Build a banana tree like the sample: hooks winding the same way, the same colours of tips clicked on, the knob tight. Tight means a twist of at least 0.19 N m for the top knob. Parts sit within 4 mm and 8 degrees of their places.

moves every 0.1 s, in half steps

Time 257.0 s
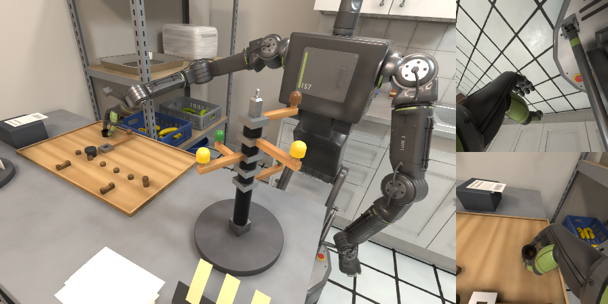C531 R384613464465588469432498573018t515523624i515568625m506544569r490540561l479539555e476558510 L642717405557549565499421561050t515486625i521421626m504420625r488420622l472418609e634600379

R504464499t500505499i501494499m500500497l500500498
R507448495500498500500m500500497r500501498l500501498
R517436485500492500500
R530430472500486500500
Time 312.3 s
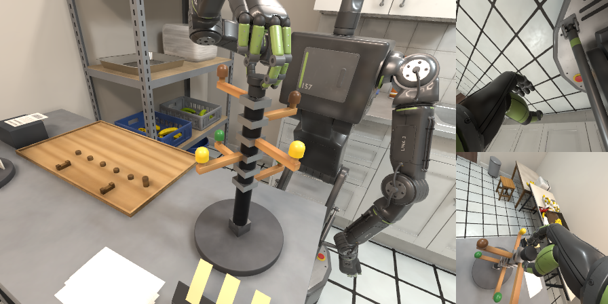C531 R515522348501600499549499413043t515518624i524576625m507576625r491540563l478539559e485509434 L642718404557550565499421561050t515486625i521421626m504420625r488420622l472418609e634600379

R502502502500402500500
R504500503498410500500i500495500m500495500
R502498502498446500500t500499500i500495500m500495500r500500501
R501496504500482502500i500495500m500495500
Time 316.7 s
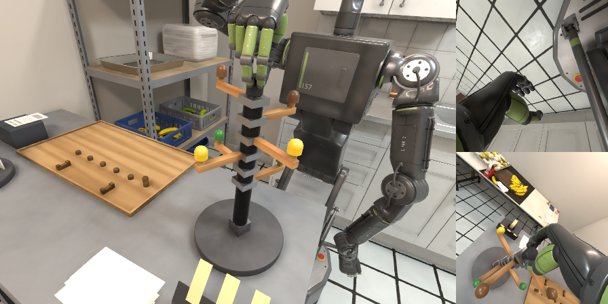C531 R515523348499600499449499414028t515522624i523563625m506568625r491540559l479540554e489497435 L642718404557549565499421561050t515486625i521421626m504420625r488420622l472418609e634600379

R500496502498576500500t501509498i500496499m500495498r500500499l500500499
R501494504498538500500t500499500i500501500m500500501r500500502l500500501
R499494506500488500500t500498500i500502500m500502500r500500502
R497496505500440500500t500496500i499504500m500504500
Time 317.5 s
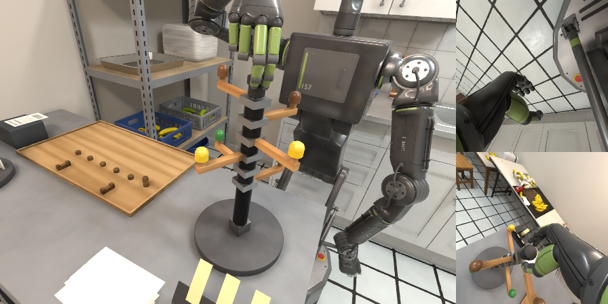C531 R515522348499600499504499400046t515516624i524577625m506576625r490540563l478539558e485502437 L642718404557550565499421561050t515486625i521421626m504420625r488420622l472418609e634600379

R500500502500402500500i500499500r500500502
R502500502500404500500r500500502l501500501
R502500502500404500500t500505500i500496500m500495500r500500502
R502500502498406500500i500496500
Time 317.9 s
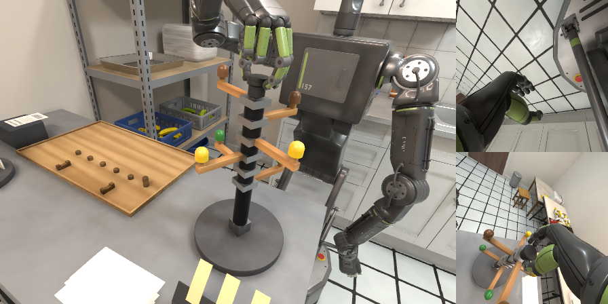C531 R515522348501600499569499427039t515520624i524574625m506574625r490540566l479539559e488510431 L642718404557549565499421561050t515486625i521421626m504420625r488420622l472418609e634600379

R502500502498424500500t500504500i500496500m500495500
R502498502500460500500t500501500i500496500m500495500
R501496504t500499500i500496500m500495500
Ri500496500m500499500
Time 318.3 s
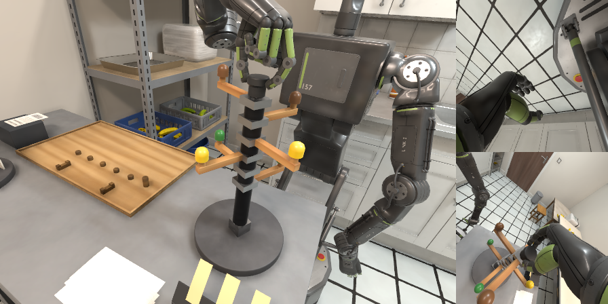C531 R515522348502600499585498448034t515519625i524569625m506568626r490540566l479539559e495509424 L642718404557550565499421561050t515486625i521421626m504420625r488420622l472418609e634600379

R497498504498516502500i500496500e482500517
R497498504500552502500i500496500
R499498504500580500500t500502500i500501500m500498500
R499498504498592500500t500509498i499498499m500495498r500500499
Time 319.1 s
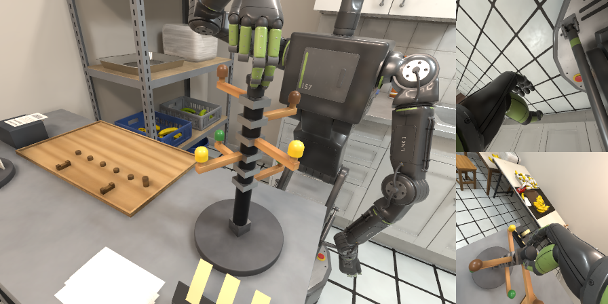C531 R515523348499600499488499401030t515522624i524566625m506568626r490540563l479539556e485503437 L642718404557549565499421561050t515486625i521421626m504420625r488420622l472418609e634600379

R504496503498598500500t502512498i499494499r500500497l501501497e538450485
R502496502500598500500t502514497i499493498r500500497
R502496502500586500500t501509498i500495499m500495498r500500499l500500499
R502494502500550500500t500502500i500499500m500499500r500500501l500499501
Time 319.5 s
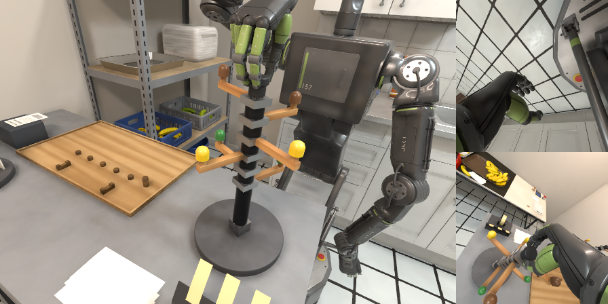C531 R515523348498600499430498428031t514521624i524566625m506568625r490540560l479539554e494494432 L642718404557549565499421561050t515486625i521421626m504420625r488420622l472418609e634600379

R499494504500504498500t500499500i500502500m500502500
R499496504500454498500t500497500i500504500m500503500e471510523
R499498506500418500500t500495500i500508500m500507500r500500501l500500501
R499500506498404500500t501496500i500507500r500500502l500500502
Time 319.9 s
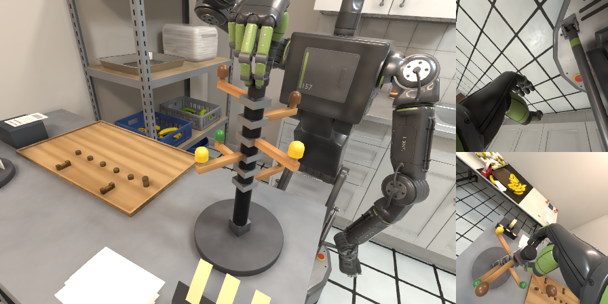C531 R515522348499600499463499407041t514518624i524573625m506574626r490540562l479539556e490496435 L642718404557549565499421561050t515486625i521421626m504420625r488420622l472418609e634600379

R499500504498402500500t501499500r500500503l500500503
R498500502500404500500r500500503
R500500500500404500500
R502500500500404500500r500500502l500500501
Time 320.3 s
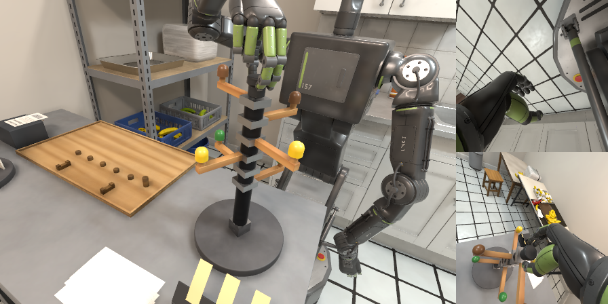C531 R515523348500600499525499403043t515517624i524576625m506576626r490540565l479539558e484506436 L642718404557549565499421561050t515486625i521421626m504420625r488420622l472418609e634600379

R502498502498404500500t500505500i500495500m500494499
R501500504498406502500
R501500504500414502500t500505500i500495500m500494500
R502500502500448500500t500504500i500495500m500495500
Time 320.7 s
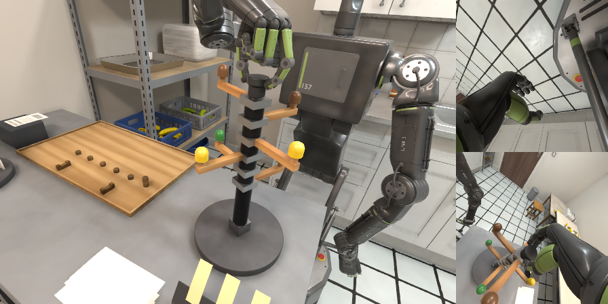C531 R515522348502600499584498446034t515521624i524570625m506570625r490540566l479539559e493510426 L642718404557549565499421561050t515486625i521421626m504420625r488420622l472418609e634600379

R502498502t500499500i500495500m500495500
Ri500495500m501500500
Rt500506499i500499500m500498499
Rt500516497i499498499m500496498r500500498l500501498
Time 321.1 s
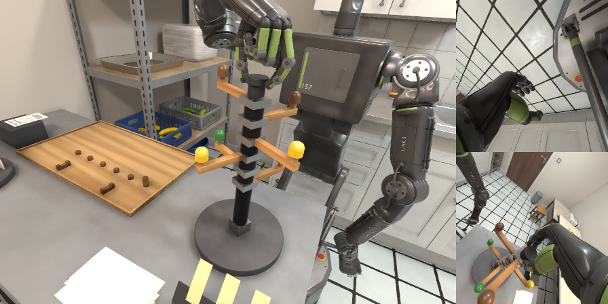C531 R515522348502600499585498448032t515521624i524567626m506569625r490540566l479539559e495509424 L642718404557550565499421561050t515486625i521421626m504420625r488420622l472418609e634600379

Rt501518496i499496498m500493497r500500497l501501497
R500498502500524502500t501514497m500493498e477500522
R500498502498560502500i499493499m500492498r500500497l501501498
R499496506498584500500t501514497i499493499r500500497l500500498
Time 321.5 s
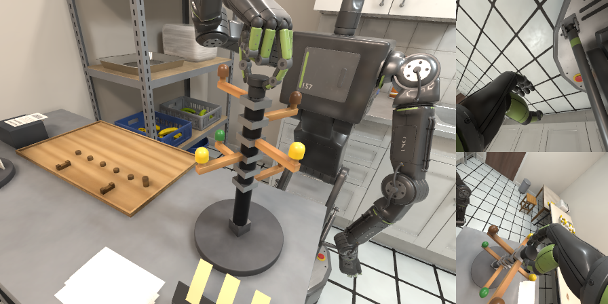C531 R515523348500600498566499425030t515523624i524568625m507569625r491540562l479540556e489509429 L642718404557549565499421561050t515486625i521421626m504420625r488420622l472418609e634600380

R499496506498594498500l500500498e460484553
R501496504498596498500t501515497m499492497r500500497l500500498
R504496503500596500500t501516496i499493498m499491497l500501498
R504496501500598500500t502517496i499492498m499490497r500501497l500501498
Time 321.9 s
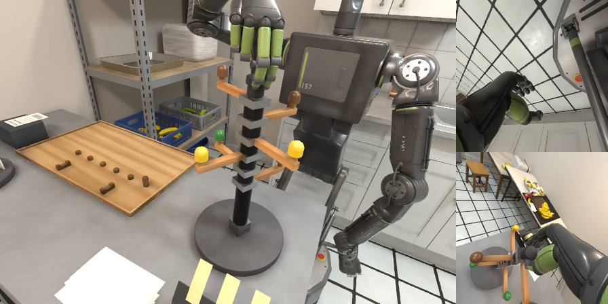C531 R515523348499600498510498401030t515523624i524568625m506569625r491540559l479540553e484504438 L642718405557549565499421561050t515486625i521421626m504420625r488420622l472418609e634600379

R504496501500598498500t502518496l500501498e530448494
R502496502500596498500t502519496i499492498
R502496502500596500500r499501499l500501499
R502496502498576500500t501509498i499496499m500495498
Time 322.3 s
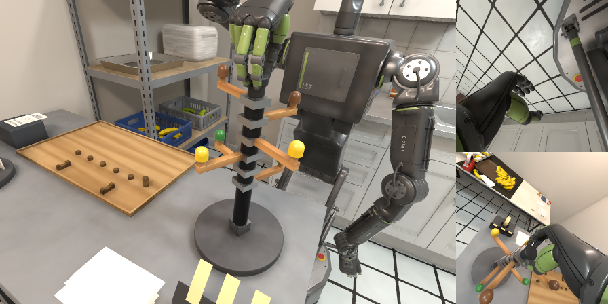C531 R515523348498600499442498419030t515523624i524567625m506569626r490541557l478541551e492494434 L642718404557550565499421561050t515486625i521421626m504420625r488420622l472418609e634600379

R502494502498538500500t500499500i499500500m500499500r500500501l500500501
R499494504500488500500t500497500i500502500m500502500r501499501l500499501
R499498506502440500500t500496500i500504500m500504500e464518527
R498500508500412498500t500495500i500508500m500507500r500500502l500500501
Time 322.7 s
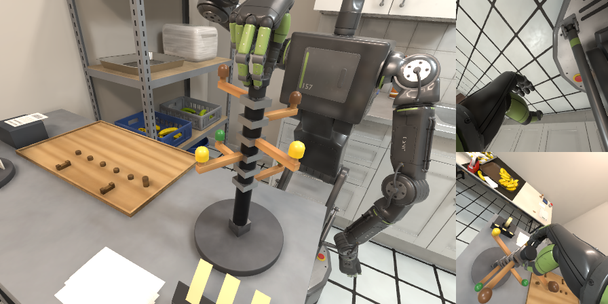C531 R515523348498600499452498412037t514520624i524571625m506572626r491540558l478541552e492494434 L642718404557550565499421561050t515486625i521421626m504420625r488420622l472418609e634600379

R499498506500404500500t500497500m500506500r500499503l500500503
R500498502500404500500i500504500m500503500r499501504l500499503
R500500500500404500500r499500504
R500500502498404500500m501499499r499501503l500500502
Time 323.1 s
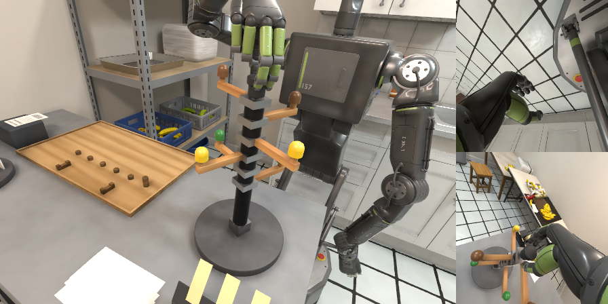C531 R515523348500600499522499402044t514517624i524576626m506577626r490540563l478540555e484504437 L642718404557549565499421561050t515486625i521421626m504420625r488420622l472418609e634600379

R500500502498402500500r500500502l500500502
R500500502500402500500t501506500i500495500m500494500r500500503l501499504e532518455
R502500502500404500500m500495500
R504498503498424502500i500494500m500495500
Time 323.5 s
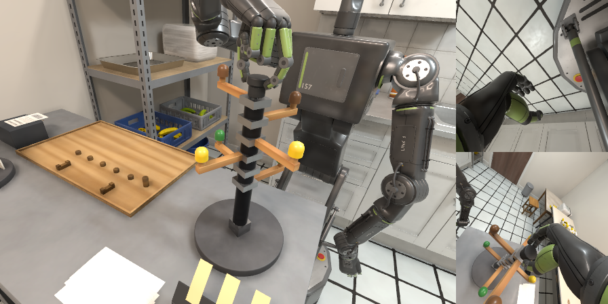C531 R515523348502600499580498440035t515522625i524572626m506571625r490540566l479539559e490509428 L642718404557549565499421561050t515486625i521421626m504420625r488420622l472418609e634600379

R502498502498462502500t500501500i500494500m500495500
R499496504t500499500i500494500m500499500
R499498506i500494500m500501500
R497500505500520500500t499502500i500499500m500499500
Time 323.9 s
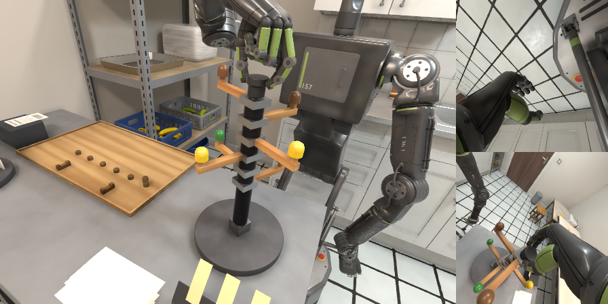C531 R515522348501600498586498448034t516520625i524567626m506570625r490540566l479539559e494508425 L642718404557550565499421561050t515486625i521421626m504420625r488420622l472418609e634600379

R497498504500556500500t500509499i499498499m500496499r500500499l500500499
R499498504500582500500t501514497i499496498m500493498r500500497l500500497e451494551
R499498504500592500500t502515497i499493498m500493498l501500497
R501496504500594500500r500500497
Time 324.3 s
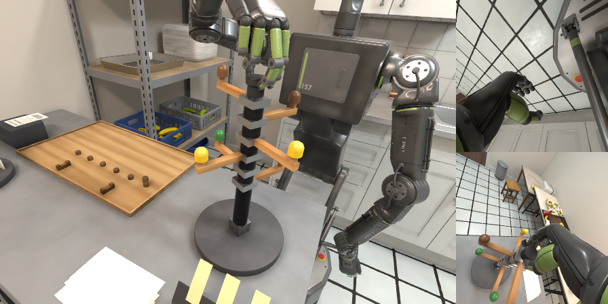C531 R515523348500600499540499408030t515523624i524567625m506569625r490540564l479539557e485508434 L642718404557550565499421561050t515486625i521421626m504420625r488420622l472418609e634600379

R502496502498596498500r500500497l501501498
R502496500498598498500l501500498
R504496503500598498500t503514497m499492497r500500497l500500498e527446497
R504496503500598498500t503513497r500500497l500500498
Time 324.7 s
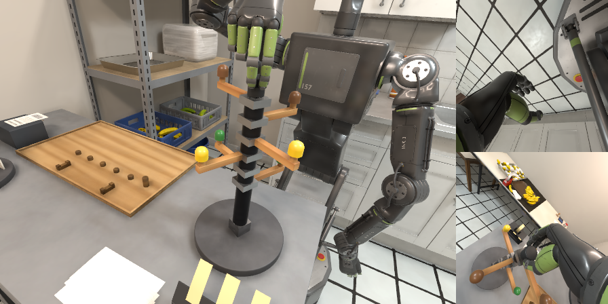C531 R515523348499600499478499403030t515523624i524567625m506569625r490540561l479539555e487498438 L642718404557549565499421561050t515486625i521421626m504420625r488420622l472418609e634600379

R502496502500596500500t503514497l500500498
R502496502500582500500t501508499i499496499m500496499
R502494502500546500500t500501500i500499500m500499500r500500501l500500501
R500494502500500500500t499498500i500502500m500502500
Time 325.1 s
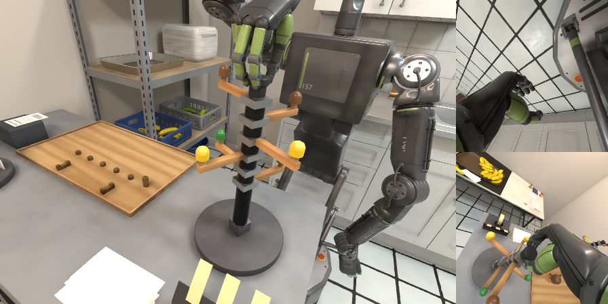C531 R515523348498600499430498429032t515521625i524567626m506569626r490540559l479539553e496492432 L642718404557549565499421561050t515486625i521421626m504420625r488420622l472418609e634600379

R499496504500450500500t500497500i500504500m500504500e468512524
R499498506500416500500t500494500i500509500m500507500r500500502l501500501
R499500506500404500500t500497500r500500503l500500503
R499500504498402500500i500504500m501503500r500501503
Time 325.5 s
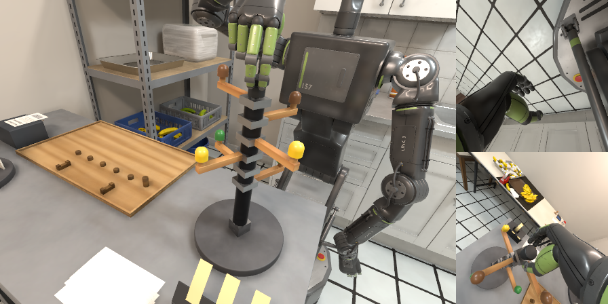C531 R515523348499600499483499402044t514517625i524576626m506576626r490540562l479539556e487497437 L642718404557549565499421561050t515486625i521421626m504420625r488420622l472418609e634600379

R500500502498404498500r500501503l500500503
R500500502500404500500r500500502
R500498502500404502500r500500502l500500502
R500498502500402500500t500506500i500494500m500494500l500500502
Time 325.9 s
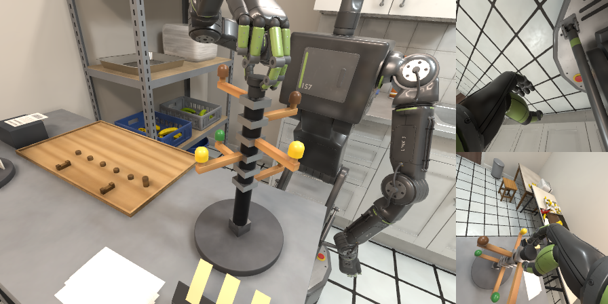C531 R515522348500600499552499415043t515517625i524575626m507576626r490541565l478539559e485508435 L642718404557549565499421561050t515486625i521421626m504420625r488420622l472418609e634600379

R502500502500402500500r500500501
R504502503498418500500t500505500i500494500m500494500
R503500505498454500500t501500500i500494500m500494500
Ri500494500m500499500
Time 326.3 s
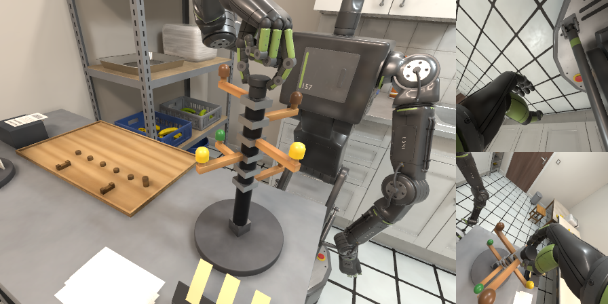C531 R515523348503600499585497448033t515521625i524569626m507570626r490541566l478539560e494509425 L642718404557549565499421561050t515486625i521421626m504420625r488420622l472418609e634600379

Ri499493500
Rt499503499i499498499m500498499
Rt500511498i499496498m499494498r500500499l501500499
R498500502500504502500t501517497i499493498m499492498r500500497l501500497e497494504
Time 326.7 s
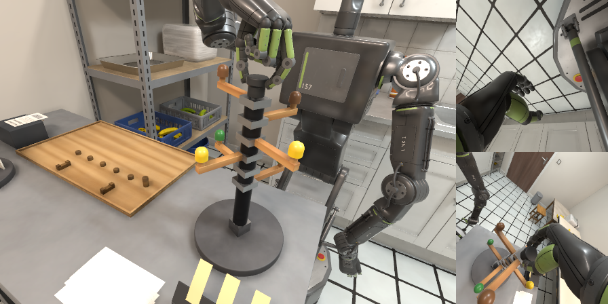C531 R515523348502600499585498448031t515521624i524566625m506568625r490541565l479539559e494509424 L642718404557549565499421561050t515486625i521421626m504420625r488420622l472418609e634600379

R498498502500534502500t501520495i499491497m500491497e472496527
R497496504500570500500t502523494i499489497m500489496r500500497l501500497
R497496505500592500500t502523494i498489497r500500497l500500498
R499496504500596500500t503523494i498489497m499488496l500500498
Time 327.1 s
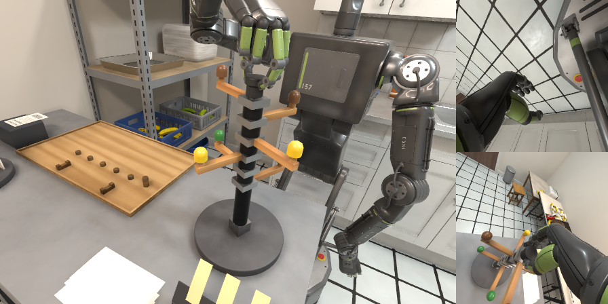C531 R515523348500600499548499412029t515522624i524565625m507568625r491540561l479539556e486508433 L642718404557549565499421561050t515486625i521421626m504420625r488420622l472418609e634600379

R504496503498596498500t503525493i498488496m499487495r500500497l500500498e487460534
R504496503498598498500t503527492i498487496l500501498
R504496503500598498500r500501497l500501498
R502496502500598498500t504529491i498486495m499486494l500501498
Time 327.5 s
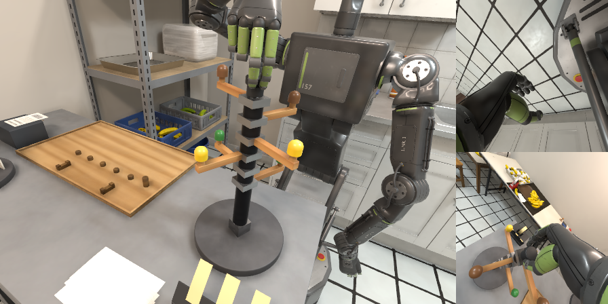C531 R515523348499600499477499403029t515522624i524565625m506568625r491541558l479540553e486499438 L642718404557550565499421561050t515486625i521421626m504420625r488420622l472418609e634600379

R502496502500598500500r499501498l500501498
R502496502500594500500t503525493i498488496m500488495e560456465
R502494502500564500500t501511498i499495499m500495499r500501500l500500501
Rt500499500i500501500m500501500r501500501
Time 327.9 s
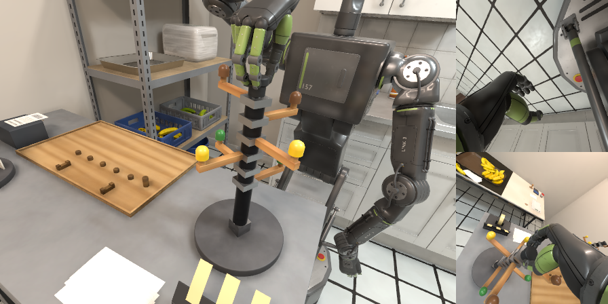C531 R515523348498600499429498429030t514522624i524565625m506568626r490542557l478541552e496491433 L643718404557549565499421561050t515486625i521421626m504420625r488420622l472418609e634600379

R499494504500474500500t500497500i500503500m500503500
R499496506500430500500t500496500i500505500m500504500
R497500505500408500500t500494500i500510500m500507500r500499502l500500502
R499500504500402500500t500498500i499509500r500498503l500500503e454544523
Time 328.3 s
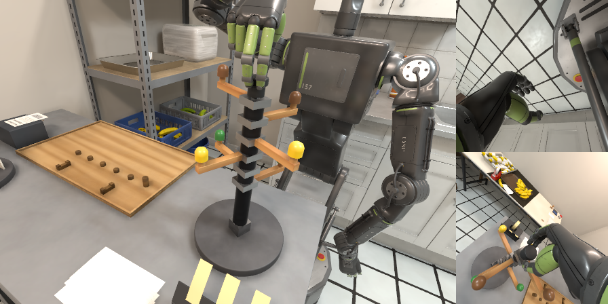C531 R515523348499600499473499404042t514516625i524574626m506574626r491541559l478541554e489496437 L642718404557550565499421561050t515486625i521421626m504420625r488420622l472418609e634600379

R500500502498402498500i500505500m500503500r499499506l501498505
R502498502498404498500i500501500
R500500502500404500500i500499500l501499503
R500500502500402502500t500505500i500496500m500496500r500500503l500500502
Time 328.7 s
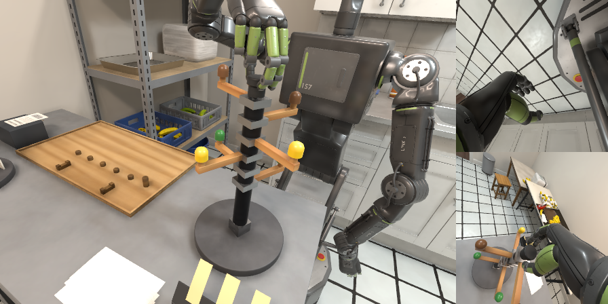C531 R515523348501600499544499410043t515517624i524576626m506576626r490540564l479539559e484506436 L642718404557549565499421561050t515486625i521421626m504420625r488420622l472418609e634600379

R502500502500402502500t500506500i500494500m500494500
R502500502498406500500
R503498505498436500500t500505500i500494500m500494500
R501498504500474500500t500499500i500494500m500494500
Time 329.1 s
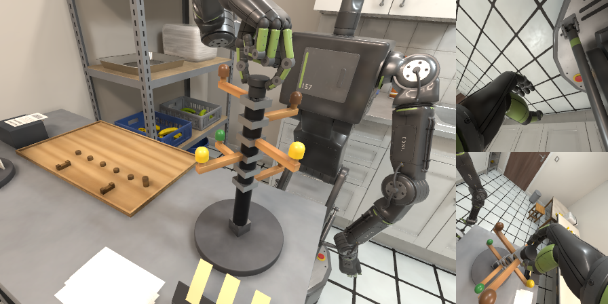C531 R515523348502600499585498447032t515522625i524569626m506569626r490540566l479539560e493509425 L642718404557549565499421561050t515486625i521421626m504420625r488420622l472418609e634600379

R499498504500494502500i500494500m500499500
R499500504500502502500t500510498i499497499m500497498r500501499l500500499
R497500504500532502500t502523495i499494498m500493497r500500497l500500497e472500525
R497498504500568500500t502529492i498491497m500489496l501500497
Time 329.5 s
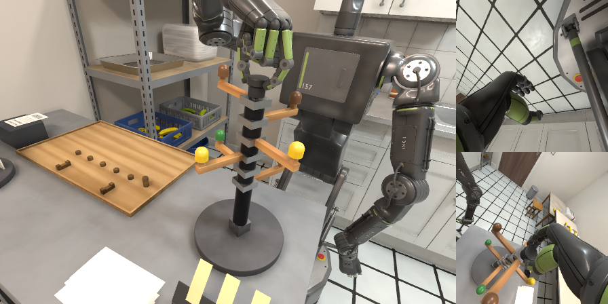C531 R515523348501600499580499440030t515522624i524568626m506568625r490540565l479539559e492508427 L642718404557549565499421561050t515486625i521421626m504420625r488420622l472418609e634600379

R499496506500590500500t502522494i499491497m500490496r500500497
R501496504498596500500r500500497l501501498e465476552
R502496502498596500500t503522494i499490497m500489496r500500497l500500498
R504496503498596498500t503523493i498489497m500488496r500500497l500500498
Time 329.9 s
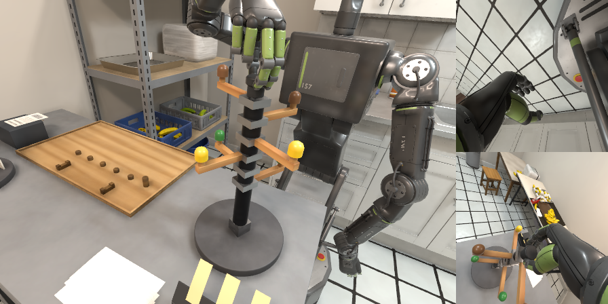C531 R515523348499600499515499401029t514524624i524568625m506569625r490540561l479540555e484504438 L642718404557549565499421561050t515486625i521421626m504420625r488420622l472418609e634600379

R504496501498596498500t503524493i498488497r500500497l500500498e521448506
R502496500500596498500t503525492m499487495l500501498
R502496502500598498500t503526492i498487497m499486495r500501498l500501498
R502496502500596500500t503525492m499487495
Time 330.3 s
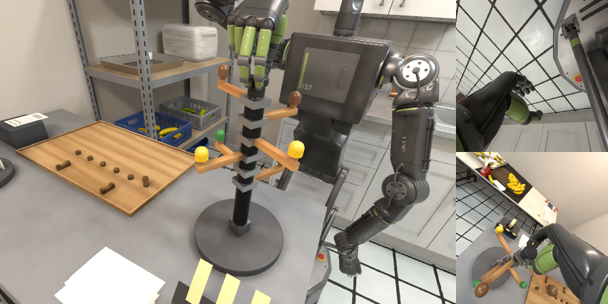C531 R515523348499600499454499411029t515524624i524568625m506569625r491540558l479540553e490494436 L642718404557550565499421561050t515486625i521421626m504420625r488420622l472418609e634600379

R502494502500568500500t501511497i499494498m500494498
R502494502500528500500t500499500i500501500m501500500r500499501l500499501
R499494504500478500500t500497500i500503500m501503500e487502512
R499496506500434500500t500496500i500505500m500505500
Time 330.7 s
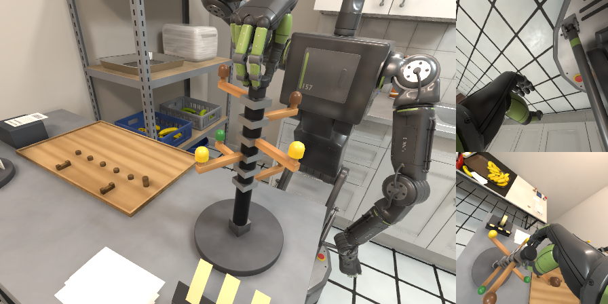C531 R515523348498600499435498424033t514522624i524569626m506571626r491540559l478540553e495491434 L642718404557549565499421561050t515486625i521421626m504420625r488420622l472418609e634600379

R498500508500410500500t500495500i500507500m500506500r500500502l500500502
R497500504500404500500t501496500r500500503
R500500502500402498500t501498500e465548511
R500500502500404500500r500500502l500500502
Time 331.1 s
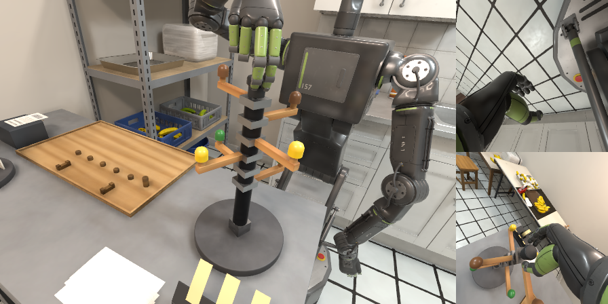C531 R515523348500600499508499400044t515517624i524576626m506576626r491539562l478540555e485500438 L642718404557549565499421561050t515486625i521421626m504420625r488420622l472418609e634600379

R500498502498404500500i499500500r500500502
R502500502498404500500t500503500i499497500m500497500r499501504l501499504
R502500502500404500500t500505500i500494500m500494500
R502500502500404502500
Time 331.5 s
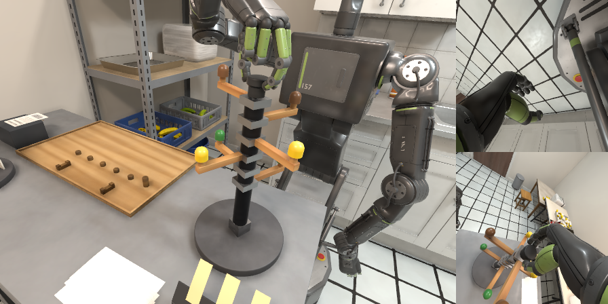C531 R515523348501600499571499430036t515521624i524572626m506572626r490540565l479539559e487508431 L642718404557549565499421561050t515486625i521421626m504420625r488420622l472418609e634600379

R504500503498430500500t500504500i500494500m500494500r500500501
R502500502498470500500t500504500i500494500m500494500
R499498504500494502500t500499500i500494500m500499500
Rt500502500i500498500m500498499
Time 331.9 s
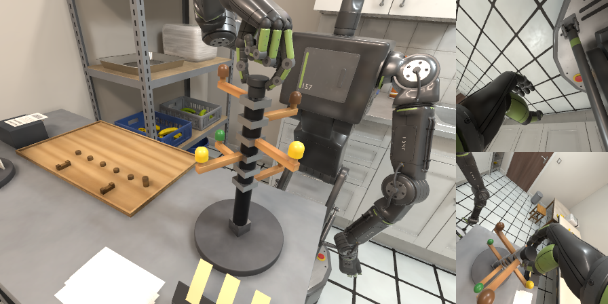C531 R515523348501600499585498448033t515520625i524567626m506569626r490540566l479539559e494508425 L642718404557550565499421561050t515486625i521421626m504420625r488420622l472418609e634600379

Rt500514497i499495498m500493497r500500498l500501499
R497500504500502500500t501524494i498492497m500490496r500500497l500500497
R500498502500530500500t501522494r500500497l501500497e474500525
R500496502500568500500t501522494i499490497m499489496r500500497l501501497
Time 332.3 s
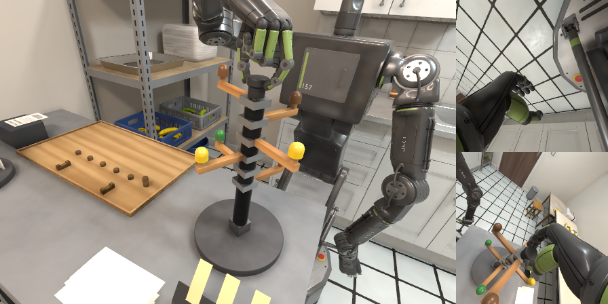C531 R515523348501600499576499435030t515523624i523566625m506568625r490540563l479539557e492508427 L642718404557549565499421561050t515486625i521421626m504420625r488420622l472418609e634600379

R501496504500590500500t502522494r500500497l501501498
R501496504498596500500m499488496r500500497l500500498
R501496504498596500500t503523494i498489497r500500497l500500498e483460541
R504496503498596498500t503526492i498488496m500486495l500500498
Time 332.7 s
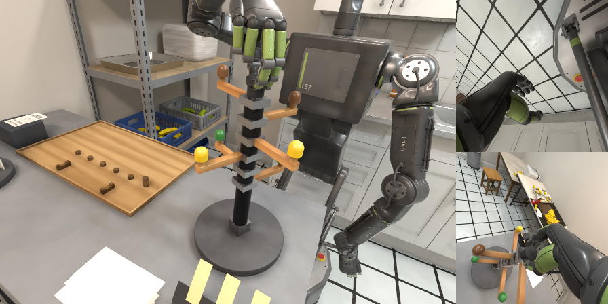C531 R515523348499600499515499401029t515523624i524566625m506568625r490540559l479540554e484503438 L642718404557550565499421561050t515486625i521421626m504420625r488420622l472418609e634600379

R504496503500598498500t504529491i498487496m500485495r500501497l500501498
R502496500500598498500l500501498
R502496500500596500500e550448478
R502496502500596500500t503526492i498488497m500486495r500501499
